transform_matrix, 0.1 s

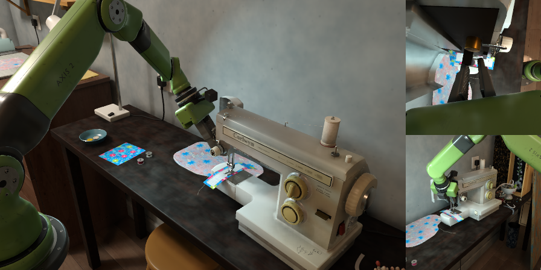R 346 379 148, 53 -27 -81, -46 -89 -1, 19. Camera 301 -376 577, 0 89 -46, 100 -1 0
matrix: 0.717 -0.457 0.527 0.346 -0.373 -0.889 -0.265 0.379 0.589 -0.006 -0.808 0.148; gripper: 0.019

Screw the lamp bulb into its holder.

matrix: 0.715 -0.461 0.525 0.349 -0.374 -0.887 -0.271 0.382 0.590 -0.003 -0.807 0.148; gripper: 0.018
